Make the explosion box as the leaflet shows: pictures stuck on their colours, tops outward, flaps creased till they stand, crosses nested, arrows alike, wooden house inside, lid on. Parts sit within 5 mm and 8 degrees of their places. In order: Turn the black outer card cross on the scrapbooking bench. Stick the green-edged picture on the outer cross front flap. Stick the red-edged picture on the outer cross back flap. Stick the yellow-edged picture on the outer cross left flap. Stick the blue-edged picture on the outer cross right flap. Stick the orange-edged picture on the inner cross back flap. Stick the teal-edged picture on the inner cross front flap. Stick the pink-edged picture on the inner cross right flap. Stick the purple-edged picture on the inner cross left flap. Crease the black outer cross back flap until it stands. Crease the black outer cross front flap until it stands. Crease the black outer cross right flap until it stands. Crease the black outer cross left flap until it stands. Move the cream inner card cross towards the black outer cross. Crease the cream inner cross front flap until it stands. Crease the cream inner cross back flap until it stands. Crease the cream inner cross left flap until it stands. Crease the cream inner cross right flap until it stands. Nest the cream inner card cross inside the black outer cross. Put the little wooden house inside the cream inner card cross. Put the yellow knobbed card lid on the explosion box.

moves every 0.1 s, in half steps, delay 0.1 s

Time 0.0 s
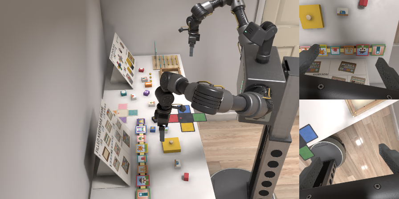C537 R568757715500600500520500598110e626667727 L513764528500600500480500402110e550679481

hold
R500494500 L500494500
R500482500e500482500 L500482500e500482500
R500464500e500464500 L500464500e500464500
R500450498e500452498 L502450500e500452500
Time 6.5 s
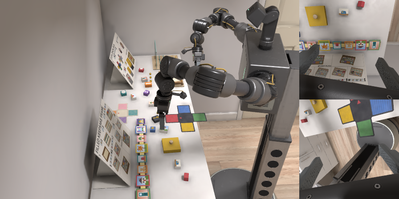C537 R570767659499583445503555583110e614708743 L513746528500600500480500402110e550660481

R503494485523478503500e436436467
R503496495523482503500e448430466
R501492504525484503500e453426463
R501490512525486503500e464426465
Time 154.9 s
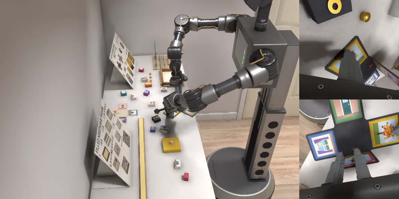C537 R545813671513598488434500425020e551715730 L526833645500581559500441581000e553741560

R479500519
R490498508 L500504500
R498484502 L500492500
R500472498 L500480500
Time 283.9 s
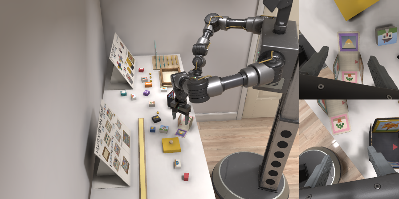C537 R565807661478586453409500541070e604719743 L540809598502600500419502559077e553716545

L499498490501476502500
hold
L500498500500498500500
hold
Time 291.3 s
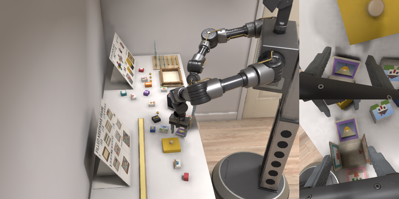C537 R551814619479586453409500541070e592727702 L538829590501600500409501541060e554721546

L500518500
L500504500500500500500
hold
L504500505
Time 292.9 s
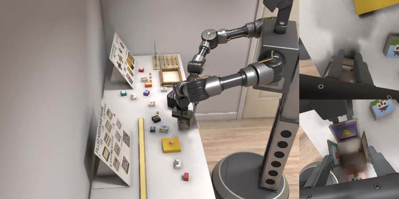C537 R551816620478585453409500541070e593729702 L544823603504600507409501541020e552719549

L524498551537500483500
L522514552537500483500
L519526549537500483500
L515532539535500484500
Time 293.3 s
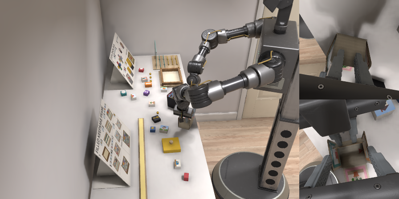C537 R552816620479586453409500541070e593729702 L549822614515594531409501541020e555724543

L511532526535500484500
L506524513526500489500
L501514504513498496500
L501508502
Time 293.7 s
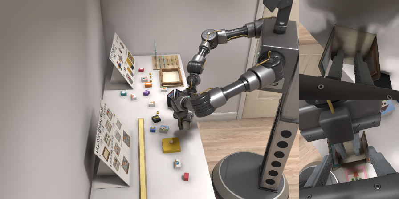C537 R551816620479586453409500541070e593729702 L551828620524583550409501541020e559733540

hold
hold
hold
L500500500
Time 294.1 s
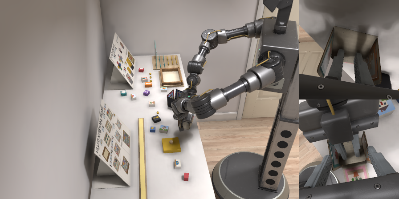C537 R551816620479586453409500541070e593729702 L551829620524582552409501540020e559734539

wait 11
L497500499
Le497494503
hold
hold
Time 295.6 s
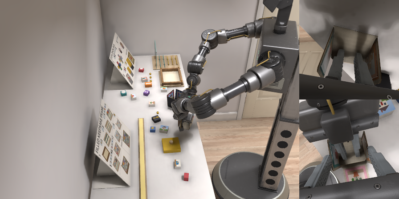C537 R551816620479586453409500541070e593729702 L551829620524582552409501540020e559734539

hold
hold
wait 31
L499500498
L499490496
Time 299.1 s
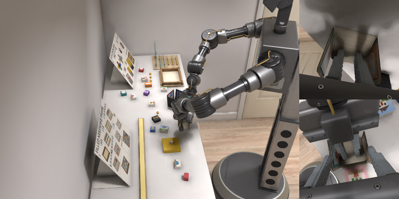C537 R551816620479586453409500541070e593729702 L551829620524582552409501540020e559733539

L496478495
L492462488
L491450480
L492444482
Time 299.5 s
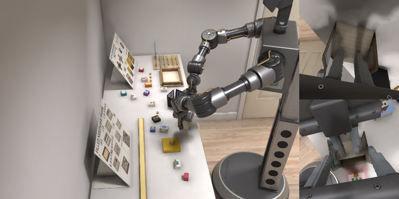C537 R551816620479586453409500541070e593729702 L550823618523582552408500540020e559731537

L496450487
L496470495
L497496499
L497508499
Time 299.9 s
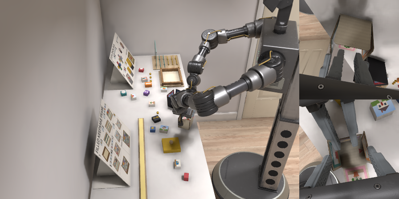C537 R551816620478586453409500541070e593729702 L549815616523582552408500540020e559725532

L496512495
L493508485
L491504480
L492500482
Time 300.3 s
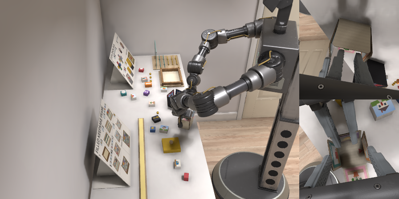C537 R551816620479586453409500541070e593729702 L549816614524582552409501540020e560726532

R501506502 L495498491
R501492502 L497486499
R501480502 L498474501
R500480500 L501476502e499480496
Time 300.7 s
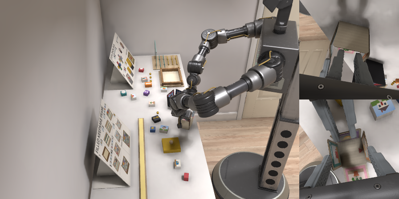C537 R551815620479586453409500541070e593728702 L548815612524582552409501540020e560725531

hold
hold
L500502500
hold
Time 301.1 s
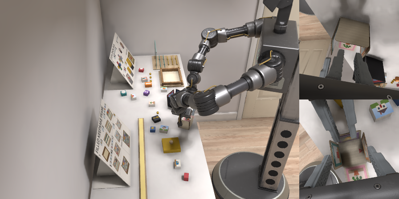C537 R552813620479586453409500541070e592727703 L548812612524582552409501540020e560722530

hold
R511492515501504497508
R526486533504506494500 L505498503500502500540
R546488561509512489500e502478550 L523496511499508503540
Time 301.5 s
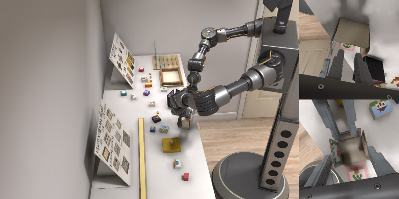C537 R553812622479586454410501543070e592726704 L548813612524582552409501541020e560722530

R564494582513516483500e505476559 L546492523497516503540
R576496599515520482500e508474569 L578490537495528504540
R585496607517524482500e512472574 L603488548494538506530
R586496610519524481500e515474569 L620488556494544506500
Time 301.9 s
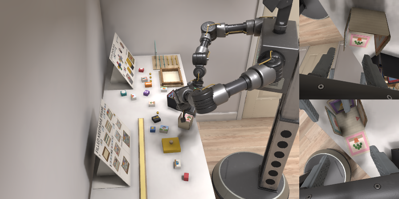C537 R566811639483592465416505554078e593722716 L560811618529584546416500554060e558721533

R586496612519524481500e517474564 L624486560495546504500
R586498610519524481500e520478559 L620488555496544501500
R586498612520526483500e522478558 L607488548497540499500
R586496612520526485500e523478556 L580490536499530498500
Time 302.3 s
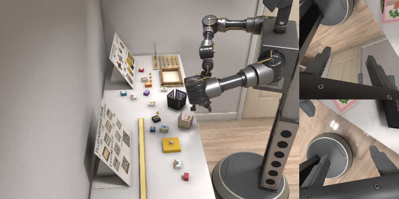C537 R584810662490597479428507569078e597717730 L584808629539586533437499577069e553721549

R586496610520526485500e524478551 L555494526499520498500
R578496600521524487500 L529496511500510500500
R567496585518520490500
R553498564514514491500
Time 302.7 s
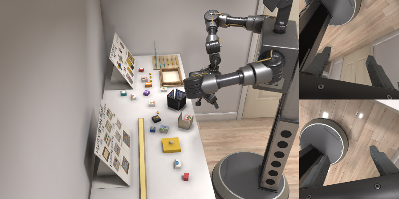C537 R599809682496600492440504580078e602712741 L594807634543586527447500585069e551722560

R536498543510510492500
R518500523
hold
hold
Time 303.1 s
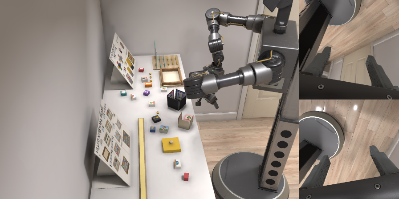C537 R607808692500600500447500585078e605711746 L594807634543586527447500585069e551722560

hold
hold
hold
B502500507
B505500519
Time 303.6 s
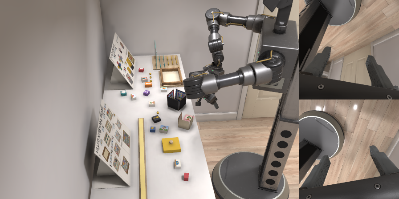C537 R607808692500600500447500585078e605711746 L594807634543586527447500585069e551722560

R497500499 B509500533
B513501546
L497502497 B516501557
R497500497 B518501564
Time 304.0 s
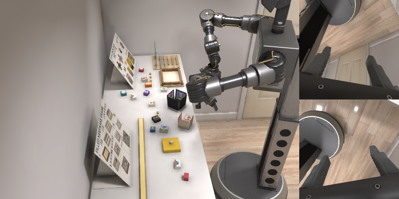C537 R598808686500600500439500579078e590711739 L591807627541586531439500580069e554722550

B520501569
B521501573
B521501575
L500500498 B520501573
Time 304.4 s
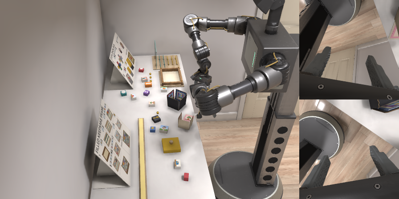C537 R579808669500600500424500565078e561711720 L584807610533586539424500565069e565722527

B519501569
B517501560
B514501550
B511501540
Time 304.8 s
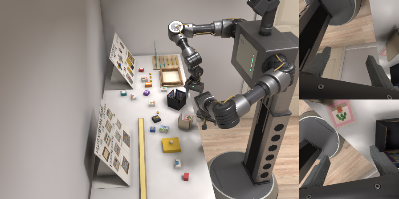C537 R565809649501600500412500548078e537711695 L582807592525586545412500548069e580722507

B508500526
R501498504 B504500512
L499500504
hold
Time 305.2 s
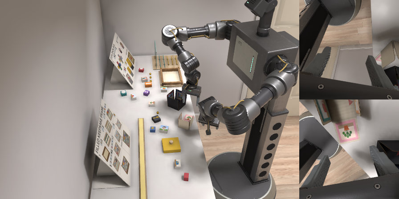C537 R560808639501600500408500540078e528711683 L582807584521586547409500541069e588722499

hold
hold
L501500498
hold
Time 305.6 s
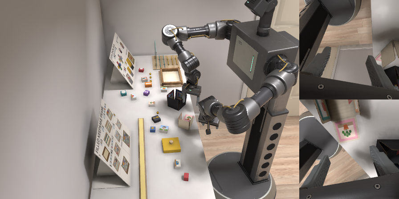C537 R560808640500600500409500540078e528711683 L582807585521586547409500541069e587722500

hold
R502500499 L502500501
R503500497 L503500497
R503500497 L501500496
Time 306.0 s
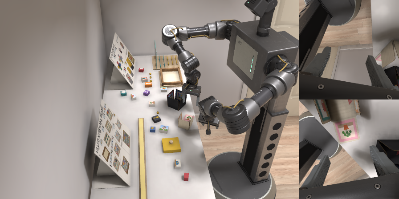C537 R560808640500600500409500540078e528711683 L582807585521586547409500541069e587722500

hold
hold
hold
hold
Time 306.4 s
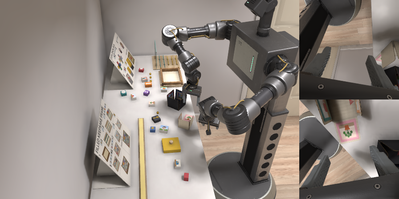C537 R560808639500600500409500540078e528711683 L582807584521586547409500541069e588722499

hold
R500524500
R499550502
R499568504499502502500
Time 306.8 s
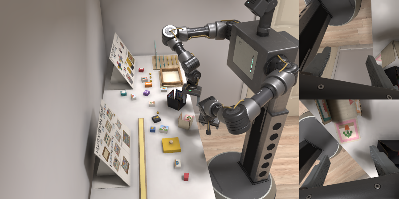C537 R560810639500600500409500540078e528713683 L582807585521586547409500541069e588722499

R498570501
R499570502
R500564500
R500558500e509538498
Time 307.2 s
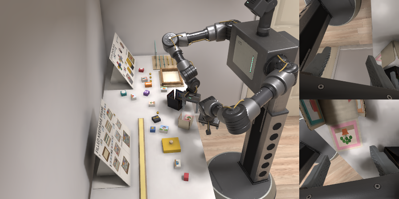C537 R560823640500600500409500541078e530725683 L582807585521586547409500541069e588722499

R500546500e507528498
R500530500e506522500
R502516501
hold
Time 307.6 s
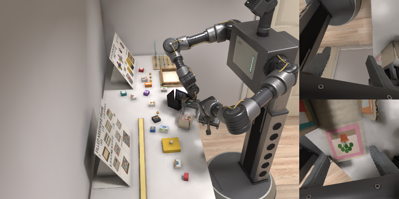C537 R560834640500600500409500541078e532732683 L582807585521586547409500541069e588722499

hold
hold
R500504500500500500486
hold
